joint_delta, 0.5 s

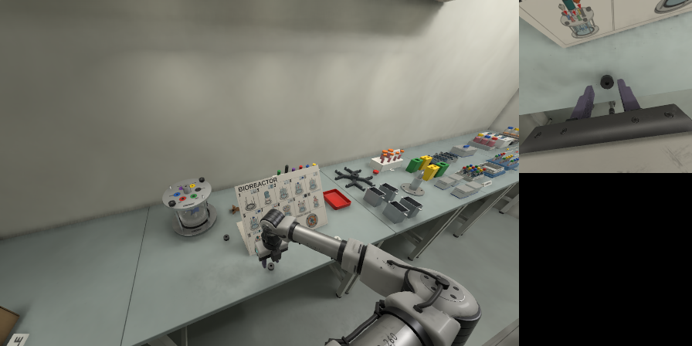R joints 91 86 -104 123 -101 80 30, 578 -194 47, -1 0 -100, 5 -100 0, 43. Torso joints 690. Base. Camera 253 -30 700, 78 -28 -56, -34 -94 0

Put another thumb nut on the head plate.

R500478465482464480493500 B500500500
